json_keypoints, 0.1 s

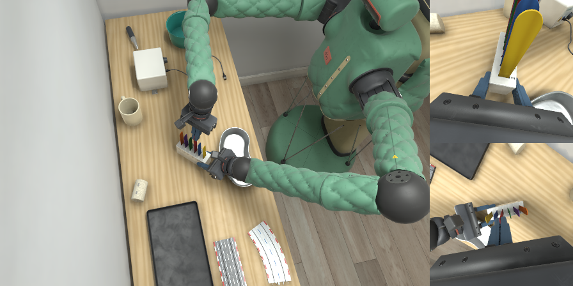R 742 221 185, 15 14 -98, 70 -71 0, 1. L 718 251 40, 55 -56 -62, -72 -70 0, 44. Camera 820 757 1255, -12 -42 -90, -98 21 3
{"right": {"points": [723.5, 203.9, 301.9, 734.4, 228.5, 184.5, 748.8, 213.9, 184.6]}, "left": {"points": [651.6, 318.6, 114.1, 694.9, 228.9, 39.9, 740.5, 273.4, 40.1]}}

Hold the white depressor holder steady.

{"right": {"points": [724.3, 203.8, 296.2, 735.3, 228.4, 178.8, 749.3, 214.1, 178.8]}, "left": {"points": [651.8, 318.5, 113.4, 698.8, 232.5, 39.2, 737.2, 270.0, 39.4]}}
